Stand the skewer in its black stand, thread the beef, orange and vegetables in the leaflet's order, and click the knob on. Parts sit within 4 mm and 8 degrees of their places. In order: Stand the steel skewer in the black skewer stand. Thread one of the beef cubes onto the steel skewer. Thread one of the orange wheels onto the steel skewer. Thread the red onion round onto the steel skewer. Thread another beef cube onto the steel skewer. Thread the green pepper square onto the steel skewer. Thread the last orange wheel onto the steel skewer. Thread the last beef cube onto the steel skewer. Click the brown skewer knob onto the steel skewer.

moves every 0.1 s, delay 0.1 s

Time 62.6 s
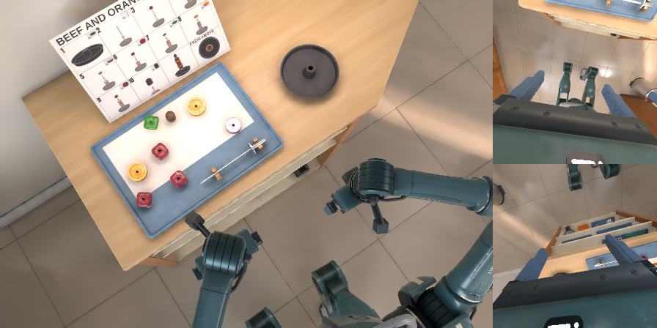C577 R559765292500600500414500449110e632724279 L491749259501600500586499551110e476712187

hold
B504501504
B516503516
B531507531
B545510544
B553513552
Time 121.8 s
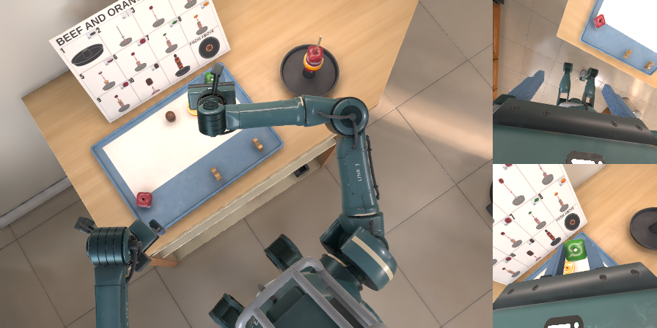C577 R482779375494566574600501508036e561751337 L445749261500600500569499572110e450712188

R546475515500499499500e544498500
R546476516500498499500e543502499
R546477516500498500500e542504498
R547478516e541506496
R548480516500499500500
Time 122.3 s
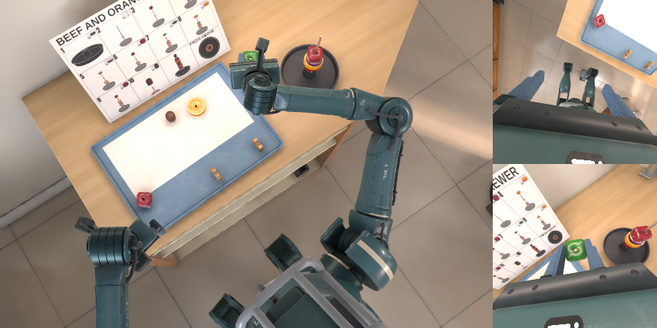C577 R507767384491566574599500511036e584752336 L445749261500600500569499572110e450712188

R549482517500498500500
R550485517500498500500
R550489518500498500500
R550494517500498499500
R546501516
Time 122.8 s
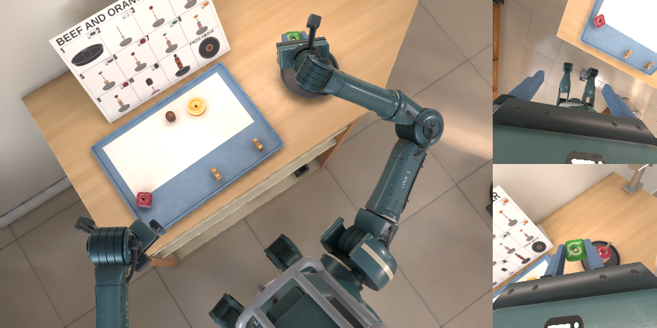C577 R534760392488566574599500515036e603760332 L445749261500600501569499572110e450712188

R539506513500499500500
R526506509
R515504505
R506501502
hold
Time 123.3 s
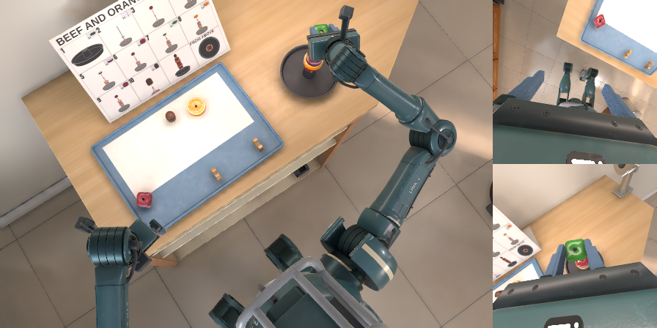C577 R546762397488566574599500516036e610767329 L445749261500600501569499572110e450712188

hold
hold
R500507500
R500513500
R501516500
R500517500
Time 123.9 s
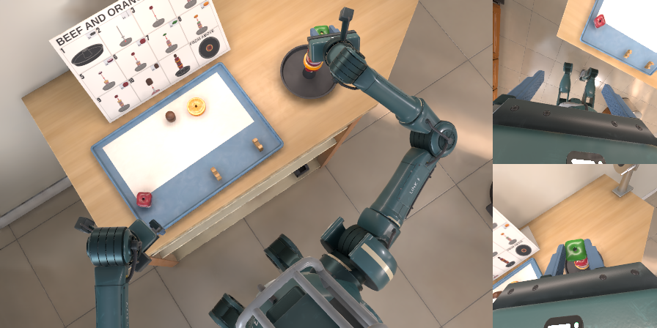C577 R546765397488566574599500516036e611769328 L445749261500600500569499572110e450712188

R500523500
R500531500
R500537500499499500500
R500538500
R500530500499500500500
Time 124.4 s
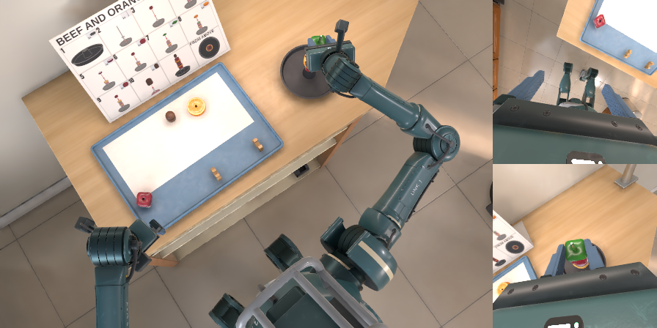C577 R546781397487567573599500517036e616775326 L445749261500600500569499572110e450712188

R500520499
R500509499
hold
hold
hold
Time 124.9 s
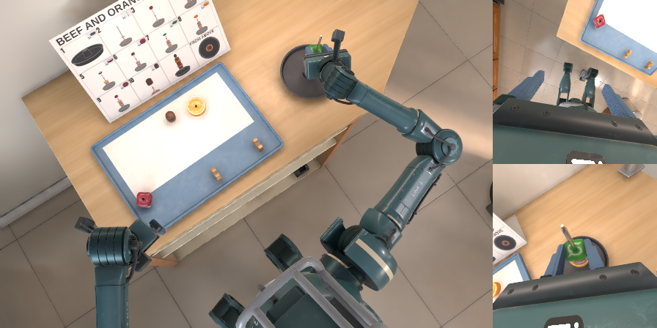C577 R546788397488567573599500516036e617776325 L445749261500600500569499572110e450712188

R500498501500500500533
R500496500
R501492496
R501488489
R502490475
R499495463
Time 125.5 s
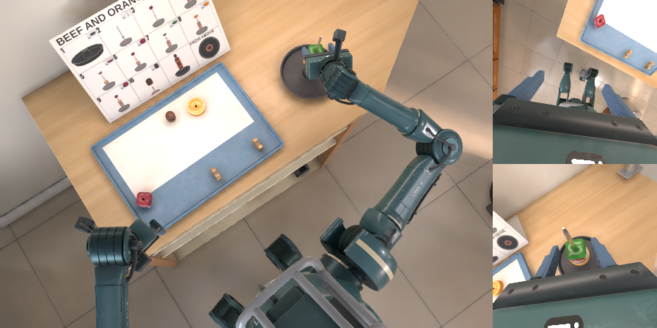C577 R547784393488567573599500517068e618776324 L445749261500600500569499572110e450712188

R484502465500501500500
R465510474500502500500
R452516484500503499500e470476520
R448517489e463471521
R448516492500502500500e457472520
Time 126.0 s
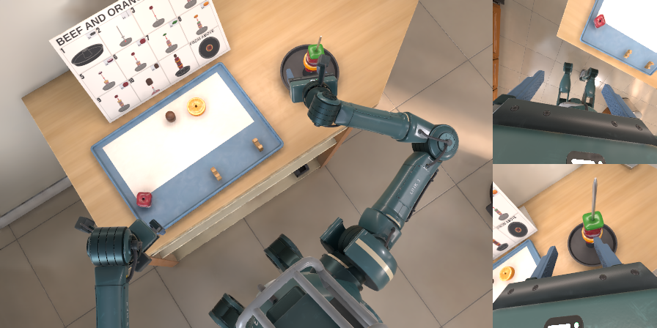C577 R534787380490567573599500514069e612772328 L445749261500600500569499572110e450712188

R448518492499503501500
R448518492
R447517492500502500500
R447517492500502500500
R447517492500502500500
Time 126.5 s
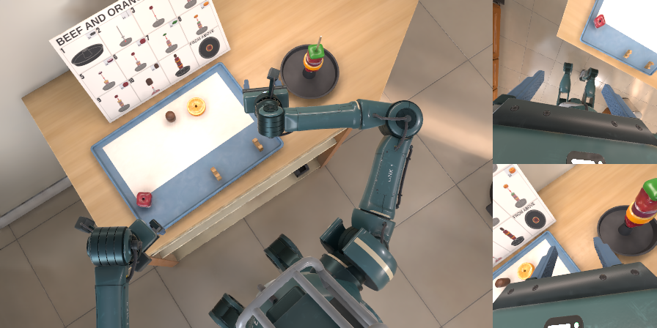C577 R504797376494567574600500509069e580759339 L445749261500600500569499572110e450712188

R448517492501502500500
R448516492501502500500e443498498
R448516492500502501500e443501494
R449516492500502501500e445505491
R457515493500502500500
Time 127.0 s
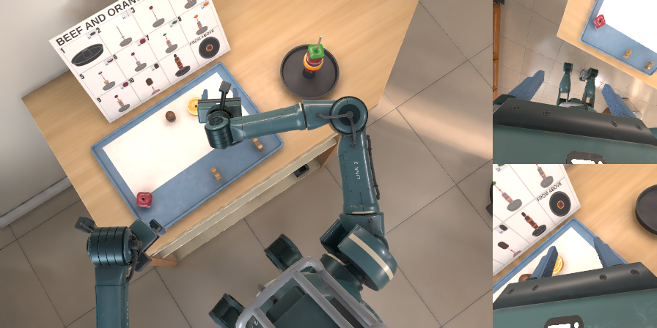C577 R476806371497567574600500504069e549760337 L445749261500600500569499572110e450712188

R467511495
R480506497
R490502499
R496500500
hold
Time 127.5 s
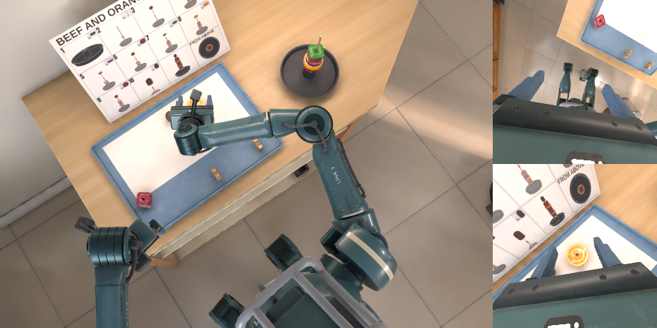C577 R463810369498567574600500503069e539762334 L445749261500600500569499572110e450712188

hold
hold
hold
R500511501
R500521501
R500526501500501500500
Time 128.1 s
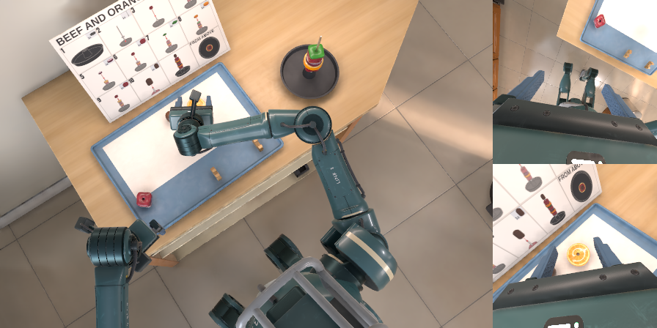C577 R463814370498567574600500503069e538764335 L445749261500600500569499572110e450712188

R499523500
R499518500
R500513500
R501507500
hold
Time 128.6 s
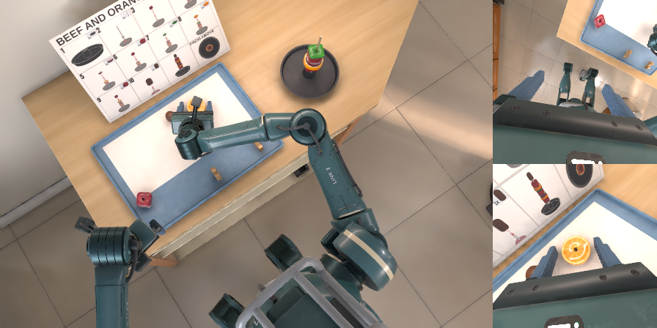C577 R463823370498567574600500502069e537768335 L445749261500600500569499572110e450712188

hold
hold
R500500500500500500477
hold
hold
hold
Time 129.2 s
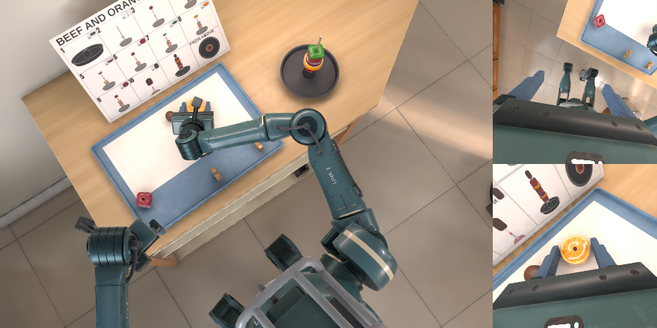C577 R463823370498567574600500502052e537768335 L445749261500600500569499572110e450712188

hold
hold
R500492501
R501478501
R507464502
